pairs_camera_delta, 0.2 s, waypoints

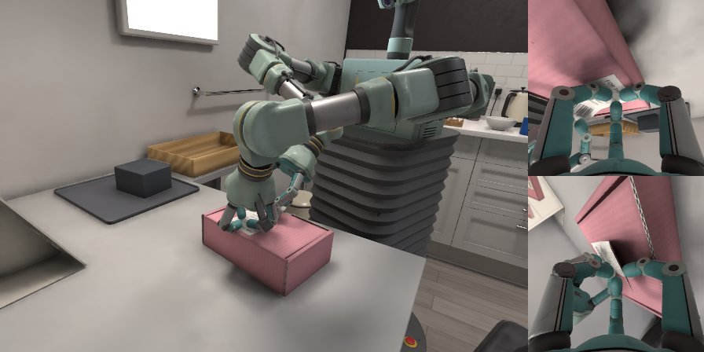R 8 62 665, -57 79 -23, 82 56 -11, 13, tips 0 -12 132, 16 10 131, -11 7 131. L -43 96 625, -18 71 68, -69 40 -60, 12, tips 0 14 132, 12 -7 132, -12 -7 132. Base. Camera 381, 5 -94 -34

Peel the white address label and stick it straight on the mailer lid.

R: position x=+2 y=+0 z=+2 rotation rx=-0.4 ry=+0.7 rz=-2.1 grip=+9 thumb thumb_x=+0 thumb_y=-5 thumb_z=+1 index index_x=+6 index_y=+2 index_z=+3 middle middle_x=-3 middle_y=+2 middle_z=+2 | L: position x=+0 y=+4 z=+1 rotation rx=+0.1 ry=+0.2 rz=-0.2 grip=+7 thumb thumb_x=+0 thumb_y=+6 thumb_z=+4 index index_x=+4 index_y=-1 index_z=+2 middle middle_x=-1 middle_y=+0 middle_z=+0 | base forward=+0 left=+0 turn_left=+0.0
